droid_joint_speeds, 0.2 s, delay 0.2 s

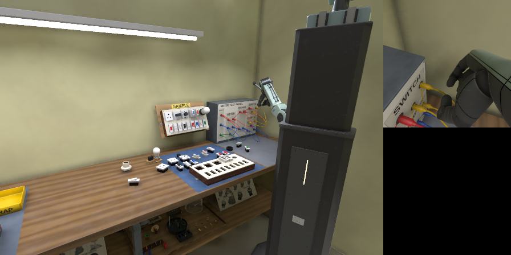R joints -50 35 94 -26 -91 68, 591 498 269, 16 42 -89, 95 -33 1, 10, tips 21 36 128, 24 76 131, 8 53 81, -13 50 72. Torso joints 672. Base. Camera -1075 -130 551, 75 61 -26, 63 -77 0

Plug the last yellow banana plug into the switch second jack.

[-0.40, -0.42, 0.56, -0.30, -0.22, -0.12, 0.92, 0.000, 0.000, 0.000, 0.000, -0.006, 0.003, 0.000, -0.003, 0.006, 0.000, -0.002, 0.007, 0.000, 0.000, 0.000, 0.00]
